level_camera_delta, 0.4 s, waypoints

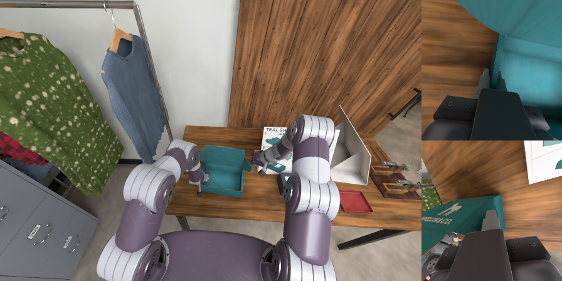R 217 749 493, -36 89 27, 90 41 -15, 0. L -49 875 499, 9 85 52, 99 0 -17, 14. Base. Camera 905, 0 74 67, 100 0 0

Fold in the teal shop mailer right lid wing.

R450500490513506498500 L499509498499499501494 B500500500
